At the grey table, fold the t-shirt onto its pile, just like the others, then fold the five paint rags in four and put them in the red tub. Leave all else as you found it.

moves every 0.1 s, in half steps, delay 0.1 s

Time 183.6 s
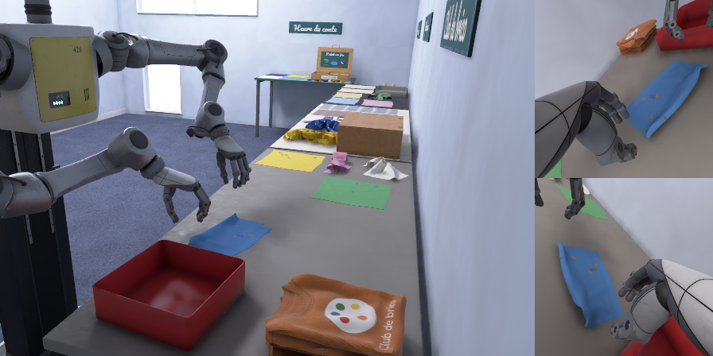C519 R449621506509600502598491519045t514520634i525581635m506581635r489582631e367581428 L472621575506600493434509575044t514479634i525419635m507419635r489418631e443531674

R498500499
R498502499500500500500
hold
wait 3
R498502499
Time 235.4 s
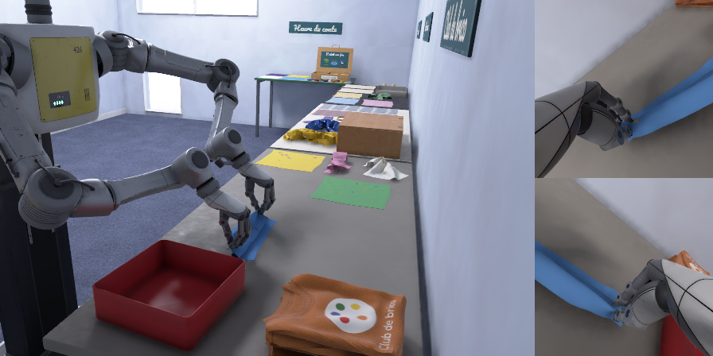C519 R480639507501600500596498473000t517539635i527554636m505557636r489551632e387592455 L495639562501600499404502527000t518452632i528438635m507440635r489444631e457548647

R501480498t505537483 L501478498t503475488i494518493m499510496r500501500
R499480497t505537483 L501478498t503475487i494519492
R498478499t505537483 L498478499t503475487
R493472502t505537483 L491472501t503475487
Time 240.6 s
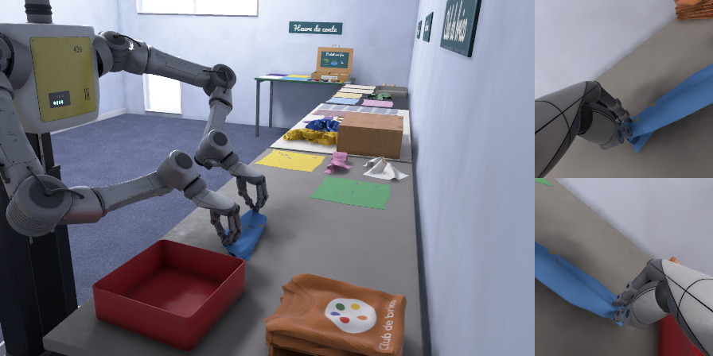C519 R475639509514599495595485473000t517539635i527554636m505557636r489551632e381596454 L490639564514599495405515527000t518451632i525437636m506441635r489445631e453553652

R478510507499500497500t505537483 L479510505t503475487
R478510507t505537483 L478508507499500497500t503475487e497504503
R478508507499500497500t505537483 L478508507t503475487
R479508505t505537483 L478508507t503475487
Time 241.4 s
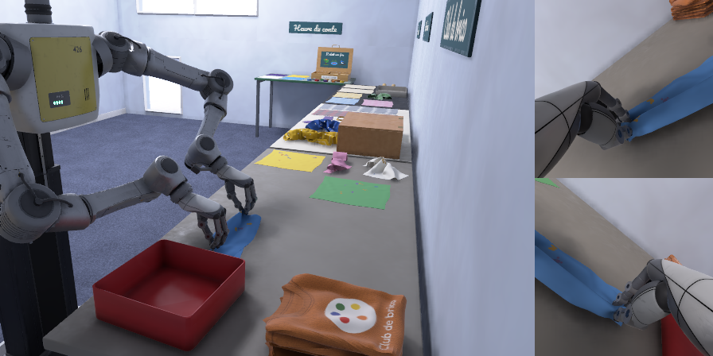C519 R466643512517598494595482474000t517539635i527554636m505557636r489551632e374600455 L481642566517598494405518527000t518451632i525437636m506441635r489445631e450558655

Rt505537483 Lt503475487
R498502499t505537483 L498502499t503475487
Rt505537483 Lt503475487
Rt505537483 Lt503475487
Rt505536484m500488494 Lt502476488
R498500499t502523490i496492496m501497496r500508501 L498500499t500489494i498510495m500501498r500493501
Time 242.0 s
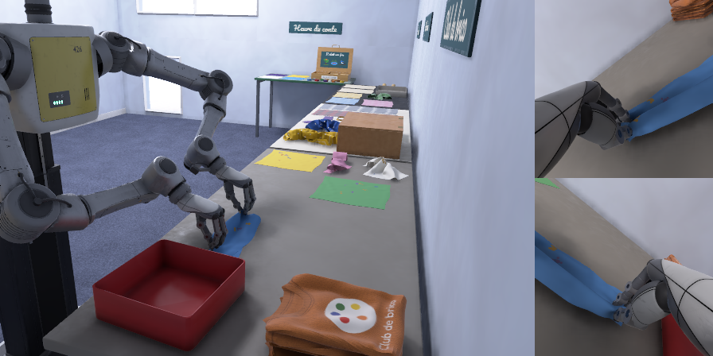C519 R466643512518598494595481474000t517539635i527554636m505557636r489551632e374600454 L481643567517598494405518526000t518451632i525437636m506441635r489445631e450558655

R498498499t499499498i499512501m501511499r500522502 L498498499t497511501i499494499m500488500r500485501
Rt497484499i500521501m500516500r500524501 L498496499t496526502i499484500m500481500r500477500
R498498499t497479500i500523499m500520500r500521500 Lt495528502i500483500m500481501r500482499
R498498499t497484501i499516499m500513500r500508498 L498498499t497518501r500491499
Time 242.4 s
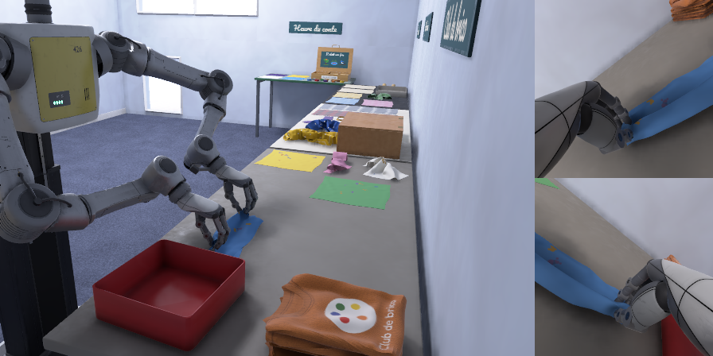C519 R466642512518598494595481474013t516537634i526565636m506567635r489571633e374600454 L481642567517598494405518526015t517462633i525431635m507430635r489430632e450558655

R498496499t499495500i499507499r500503498 L498496499t499506500i500497500m500497500r500497500
Ri500501500m500501500
R499496497r500501500 L498496499t500499500r500499500
R501488496501500503500 L503488499501500503500
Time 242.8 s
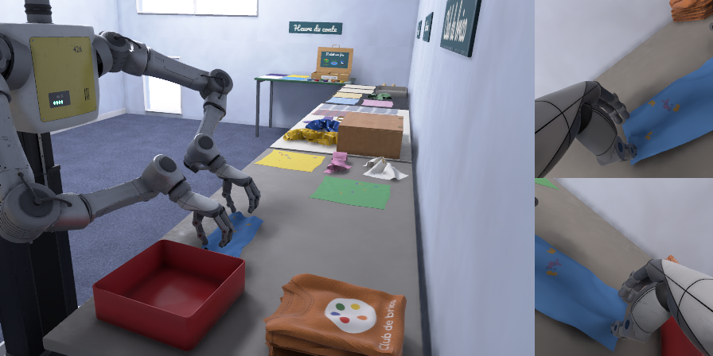C519 R466642512518598494595481474042t514522634i525580635m506580635r488580631e374600454 L481642567517598494405518526043t514479634i525420636m507420635r489420632e450558656

R505480498502500505500 L506480496502500505500
R508476497502500507500 L508476497504500506500
R508476497502500507500 L508476497504500506500e515466493
R506476496502500507500 L506476496502500507500e514466492
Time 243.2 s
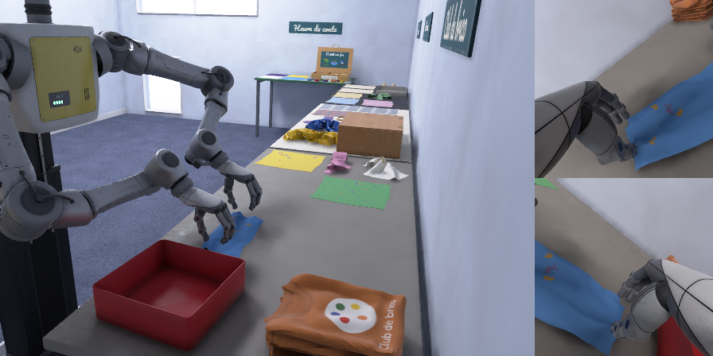C519 R467637511514599496595485473042t514522634i525580635m506580635r488580631e378598453 L482637566514599496405515527042t514478634i525420636m507420635r489420631e452552655

R508474497502500507500 L507474494502500507500
R508474497502500505500 L508474497502500505500
R510480495502500507500 L510478497504500506500
R521484491503500508500 L521484491503500508500
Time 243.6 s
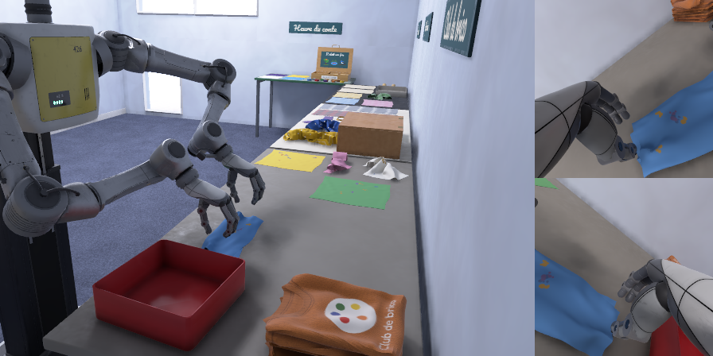C519 R469632511509600497596490473042t514522634i525580635m506580635r488580631e381595453 L484632566509600497404510527042t514478634i525420636m507420635r489420631e454547654

R533490487503500508500 L533490487503500510500
R537496486503500508500e534474500 L538494484503500510500
R535494487503500508500 L535494487502500507500
R518496492 L520494493501500503500
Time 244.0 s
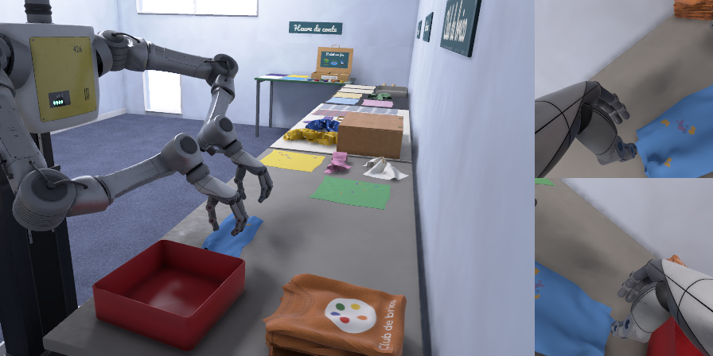C519 R475630509503600499596496473042t514522634i525580635m506580635r488580631e386591453 L490630563503600499404503527042t514478634i525420636m507420635r489420631e456544652

R503498497 L503498497
hold
hold
R499502502500486500500t500498500i500502500m500502500r500502500 L492502499500514500500t500502500i500498500m500498500r500498500e501486503
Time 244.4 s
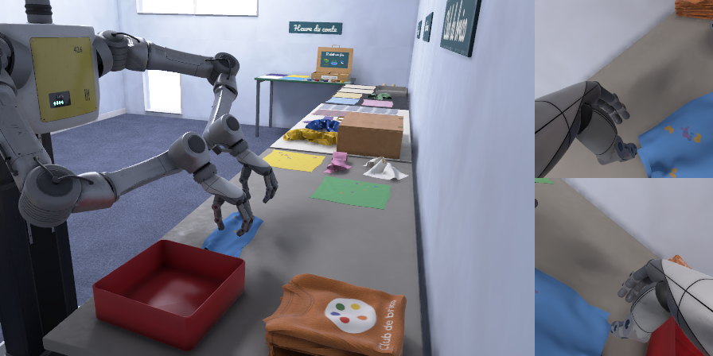C519 R478629508501600500596499473042t514522634i525580635m506580635r488580631e388590453 L493629563501600499404501527042t514478634i525420636m507420635r489420631e457543650

R502502505500472500500 L484502496500530500500
R502502505500466500500 L481500495500536500500
R500502506500466500500 L480502497500536500500
R500500506501466498500 L482502497500536500500
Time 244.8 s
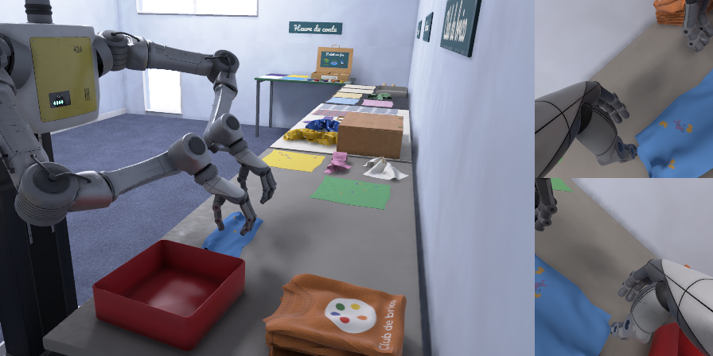C519 R478630509501600500599499489045t514520634i525581635m506582636r488582631e388587450 L490630562501600500410501543045t514480634i525418636m507418635r489418631e456540652

R502502505501466498500 L482502497500536500500
R502502507502466501500 L480502497499536502500
R502500505502466501500 L480502497499536502500e500478504
R502500505501466498500 L482502497500536500500e502476501
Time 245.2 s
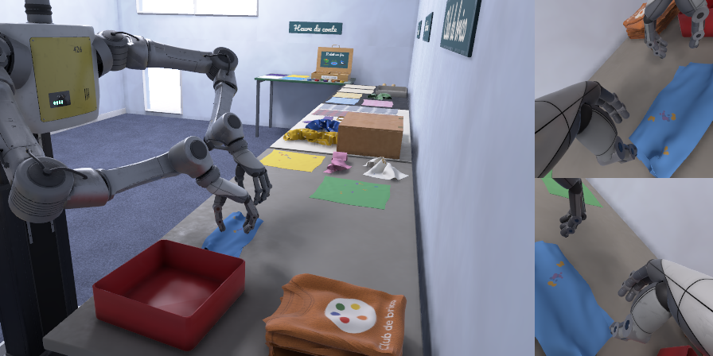C519 R479630511501600500598499518045t514520634i525581635m506582636r488582631e388581445 L486630561501600499427501568046t514480634i525418636m507418635r489418631e455537656

R500502504501468498500 L482500495498536499500e503478499
R500502504502468501500 L481502495499536502500e507474492
R502502507502466501500 L480502497499536502500e509474488
R502500507502466501500 L482500497500536500500
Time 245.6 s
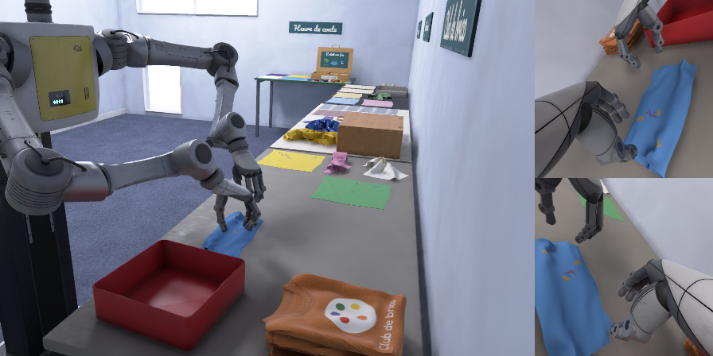C519 R480630512501600500591499542045t514520634i525581635m506582636r488582631e391576442 L483630560501600499448501586046t514480634i525418636m507418635r489418631e456533655

R502500507500466500500 L482500495500536500500
R502502507500466500500 L480502497499534502500
R502500505502466501500 L480502497499534502500
R500502504502466501500e529452498 L482502495500536500500
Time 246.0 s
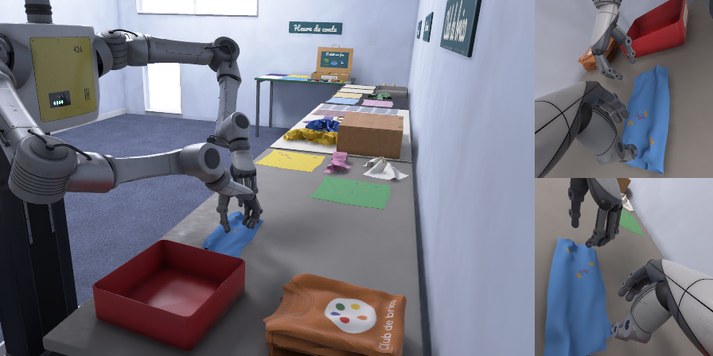C519 R481631514501600501577499564045t514520634i525581635m506582636r488582631e395568440 L479630560500600498472502596046t514480634i525418636m507418635r489418631e457527652

R502500507500468500500 L483502494500536500500
R502500505500468500500 L481502495502536501500
R502500507500466500500 L480502497502536501500
R502500505500466500500 L482500497500536500500
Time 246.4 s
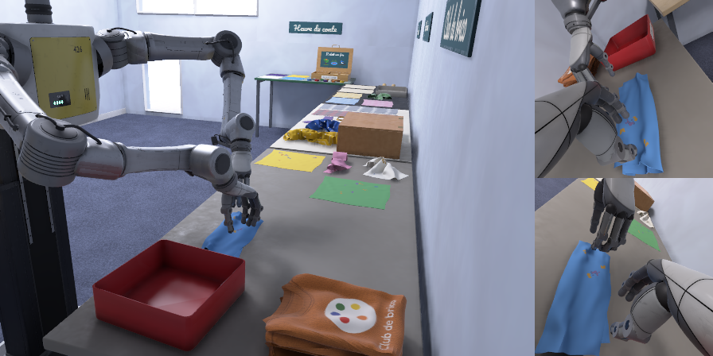C519 R481631515501600501562499579045t514520634i525581635m506582636r488582631e399562441 L476631559500600498496502600046t514480634i525418636m507418635r489418631e460523647

R500500506500466500500 L482502497500536500500
R499500508500466500500 L480502497502536501500
R503502510500470500500 L481502493502534501500
R506508519502482501500 L484508481502520501500
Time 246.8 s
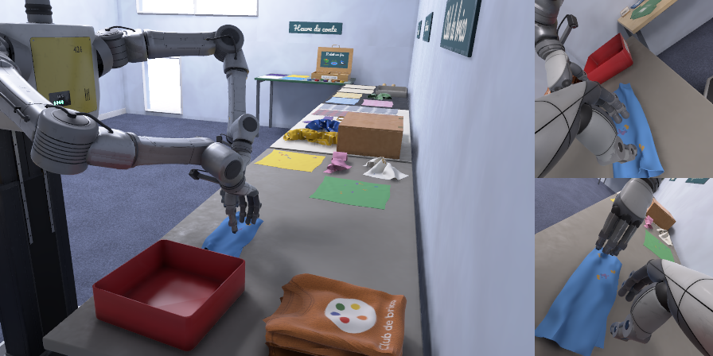C519 R482631517501600501537499593045t514520634i525581635m506582636r488582631e405557446 L472631558500600499526501596046t514480634i525418636m507418635r489418631e463517637

R507514533 L483516466
R509518538499498502500 L483518461
R511518538e523504541 L484518462
R509518540e522504538 L484518462
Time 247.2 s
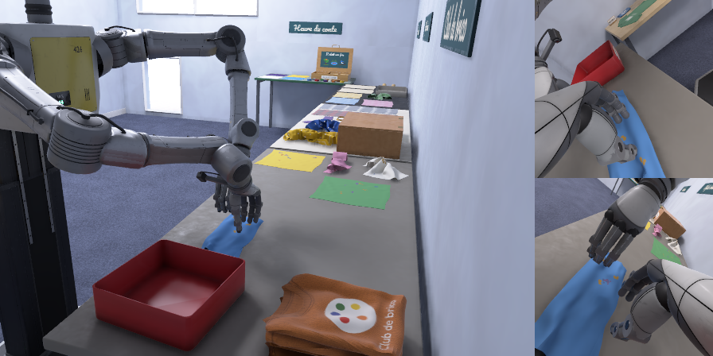C519 R485634524500600502531499595045t514520634i525581635m506582636r488582631e409560454 L469634551500600499532501595046t514480634i525418636m507418635r489418631e465521630

R509518540 L485518460
R509516538 L485518460
R511516534 L484516464
R505510521 L490510477498500499500
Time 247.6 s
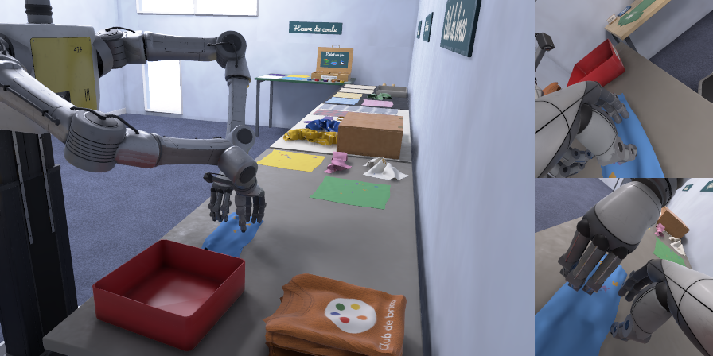C519 R487637531499600501531499595045t514520634i525581635m506582636r488582631e412561459 L467637544499600499532501595046t514480634i525418636m507418635r489418631e466524625

R499504508 L495504492
hold
hold
R496508499 L498508499
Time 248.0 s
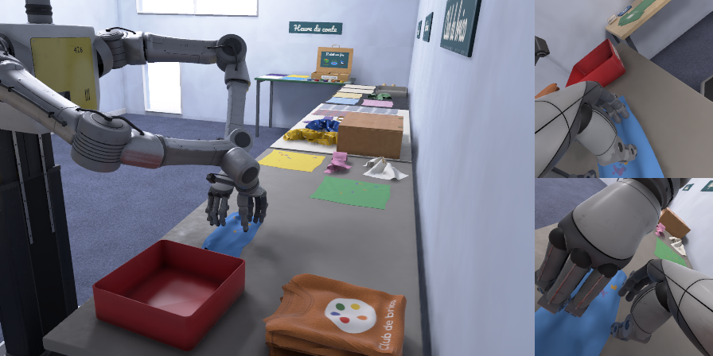C519 R488638534500600501531499595045t514520634i525581635m506582636r488582631e413562462 L465638541500600499532501595046t514480634i525418636m507418635r489418631e466526624

R494516500 L498518499
R494520500 L497522501
R494520500 L496520500
R493520502 L496518499
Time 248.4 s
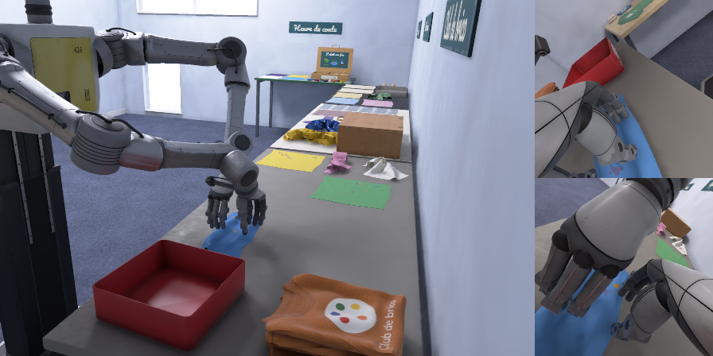C519 R487641534500600501532499595045t514520634i525581635m506582636r488582631e412564463 L465641541500600499532501595046t514480634i525418636m507418635r489418631e466529624

R493518502 L496518499
R496514500 L498516499
R496510500 L498512499
R496508500 L498510499
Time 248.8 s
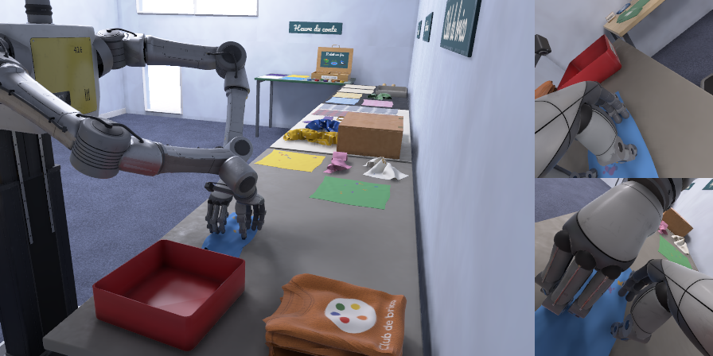C519 R487645534500600501532499595045t514520634i525581635m506582636r488582631e412566464 L465645541500600499532502595046t514480634i525418636m507418635r489418631e466533623

R498508499 L497510501
R498510499 L497508501
R496510499 L498510499
R496508499 L498510499
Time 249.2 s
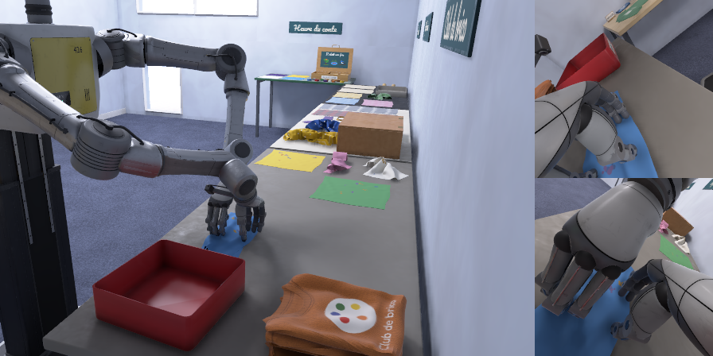C519 R487647534500600501531499595045t514520634i525581635m506582636r488582631e412567465 L465646541500600498532502595046t514480634i525418636m507418635r489418631e466534623

R496508499 L498508499
L498508499m500501500
hold
Ri499500500
